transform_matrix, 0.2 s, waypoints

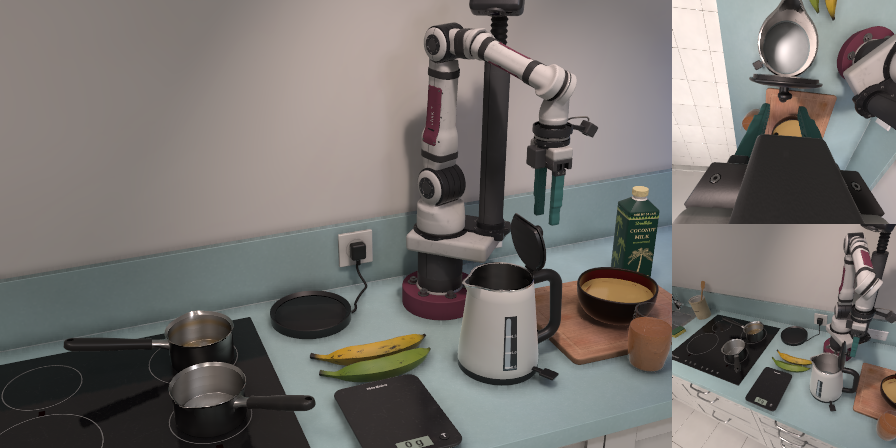R 129 253 310, 0 0 -100, -71 -70 0, 41. Camera 1513 536 896, -81 -43 -40, -45 89 -4
matrix: 0.705 -0.710 -0.004 0.129 -0.710 -0.705 0.002 0.253 -0.005 0.001 -1.000 0.310; gripper: 0.041

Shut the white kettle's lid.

matrix: 0.705 -0.709 -0.001 0.155 -0.709 -0.705 -0.001 0.227 0.000 0.001 -1.000 0.296
